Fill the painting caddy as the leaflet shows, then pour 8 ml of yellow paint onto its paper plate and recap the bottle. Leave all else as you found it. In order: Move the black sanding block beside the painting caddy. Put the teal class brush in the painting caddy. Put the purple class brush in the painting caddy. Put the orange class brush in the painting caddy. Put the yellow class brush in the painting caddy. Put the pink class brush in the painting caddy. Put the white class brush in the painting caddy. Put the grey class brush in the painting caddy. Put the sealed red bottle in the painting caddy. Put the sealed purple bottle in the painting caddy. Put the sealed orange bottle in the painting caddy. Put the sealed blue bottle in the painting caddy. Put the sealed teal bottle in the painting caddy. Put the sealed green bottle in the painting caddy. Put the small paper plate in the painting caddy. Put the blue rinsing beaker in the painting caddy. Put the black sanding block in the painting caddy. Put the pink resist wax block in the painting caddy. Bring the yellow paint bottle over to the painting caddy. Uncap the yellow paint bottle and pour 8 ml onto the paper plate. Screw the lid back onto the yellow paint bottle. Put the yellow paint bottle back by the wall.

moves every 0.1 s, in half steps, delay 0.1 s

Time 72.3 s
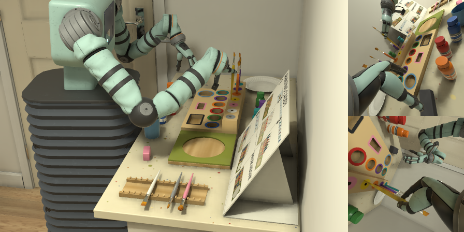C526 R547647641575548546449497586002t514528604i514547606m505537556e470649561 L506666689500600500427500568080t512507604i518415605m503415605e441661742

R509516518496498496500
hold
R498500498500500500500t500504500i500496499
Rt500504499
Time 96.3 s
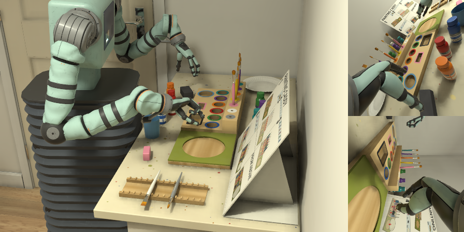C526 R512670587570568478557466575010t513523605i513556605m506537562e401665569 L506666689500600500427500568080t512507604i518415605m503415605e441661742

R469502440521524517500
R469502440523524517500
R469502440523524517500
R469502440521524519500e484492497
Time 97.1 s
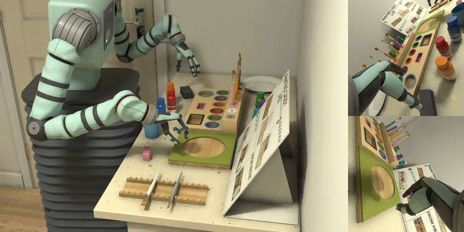C526 R497673560541590486587466536010t513523605i513556605m506537562e391661567 L506666689500600500427500568080t512507604i518415605m503415605e441661742

R469502440521522517500e489484475
R469502440523522517500e490484470
R469504440523524517500e490482468
R469504440521524519500e490480466
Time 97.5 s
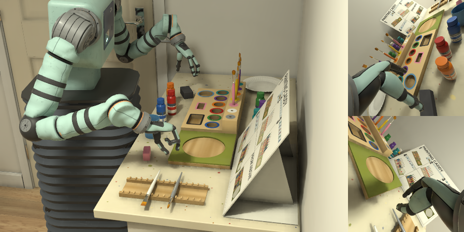C526 R490675547527596497595473515010t513523605i513556605m506537562e388657561 L506666689500600500427500568080t512507604i518415605m503415605e441661742

R469504438521522519500
R467506438521524517500
R467508440521524517500
R469512442521522517500
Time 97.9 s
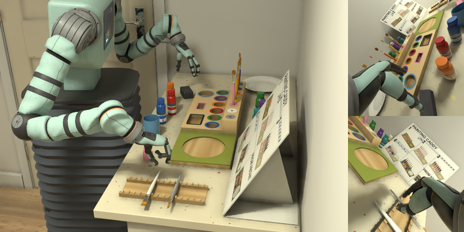C526 R482677534515598510599486493010t513523605i513556605m506537562e386652553 L506666688500600500427500568080t512507604i518415605m503415605e441661742

R471518446521522517500e501484476
R478526459515518513500
R487530477509510510500
R493518490504504504500
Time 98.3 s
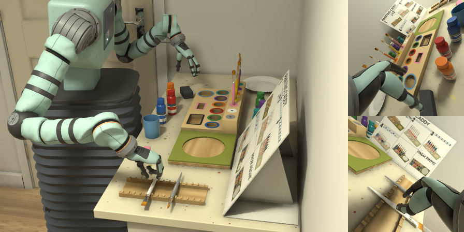C526 R476682524506597522598499478010t513523605i513556605m506537562e385648548 L506666688500600500427500568080t512507604i518415605m503415605e441661742

R498504498
hold
hold
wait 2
R500496504
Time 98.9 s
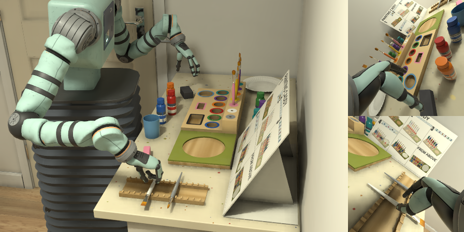C526 R476684523506597523597500477010t513523605i513556605m506537562e385649548 L506666688500600500427500568080t512507604i518415605m503415605e441661742

hold
hold
hold
R496516502
R496534502498500502500t500503500i500497500
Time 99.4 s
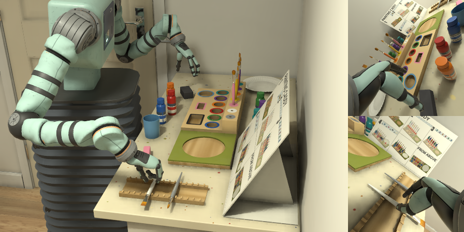C526 R476684523506597523597500477010t513523605i513556605m506537562e385649548 L506666688500600500427500568080t512507604i518415605m503415605e441661742

R498524500t500505500i500495500
R498506500t500505500i500495500
R498500500t500505500i501494500
R498500500t500505500i501494500
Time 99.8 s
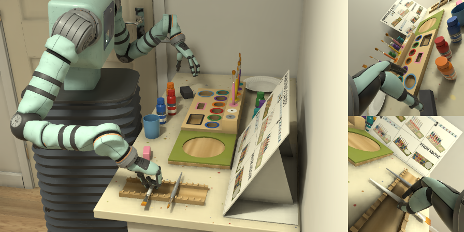C526 R476689523505597522597500477005t513527605i513552606m506537562e386650550 L506666688500600500427500568080t512507604i518415605m503415605e441661742

R498500502t500505500i501494500
R498500502t500502499i500496499
Rt501505498i501494497m500500498
Rm500500497
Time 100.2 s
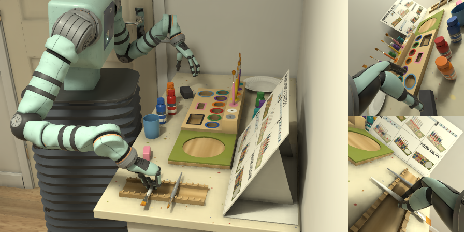C526 R476689523505597522597500477000t513530605i513549606m506537562e386651550 L506666689500600500427500568080t512507604i518415605m503415605e441661742

hold
Rt500505498m500500497
R500492500
R500468500498498496500
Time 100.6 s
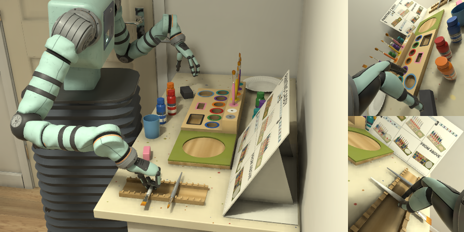C526 R476690523505597522597501477000t513530604i514548605m506537559e386651550 L506666688500600500427500568080t512507604i518415605m503415605e441661742

R498440502496494492500m500500498e489484489
R496424504489484489500e485482489
R496418504483478483500
R498418502481476479500
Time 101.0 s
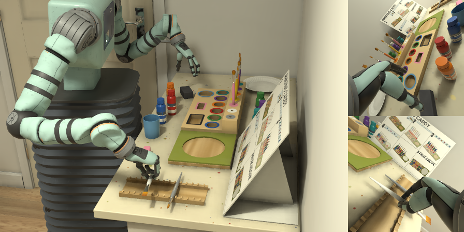C526 R476679523509598518598495483000t513529604i514548605m506537556e384648548 L506666688500600500427500568080t512507604i518415605m503415605e441661742

R498418502483474479500
R500418508483474479500
R505420514481474479500e496490492
R514428527481474477500
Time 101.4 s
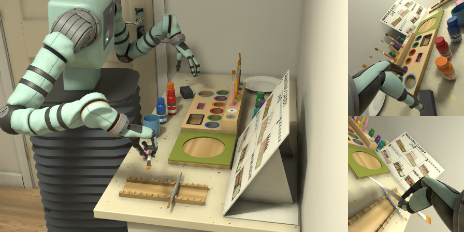C526 R476661524521598507598479504000t513529604i514548605m506537556e380642545 L506666688500600500427500568080t512507604i518415605m503415605e441661742

R524438541483474477500
R533454554483474479500
R539472562481474479500
R542486566481474479500e535540518
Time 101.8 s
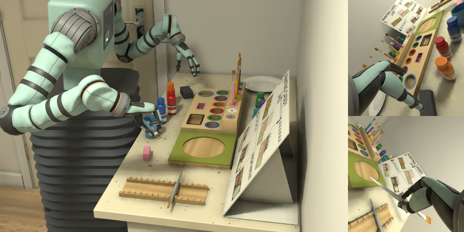C526 R481648532536593498590466527000t513529604i514548605m506537556e382643544 L506666688500600500427500568080t512507604i518415605m503415605e441661742

R542494568483474479500
R542496568483474479500
R542498568481474479500
R540500566481474479500e540538532
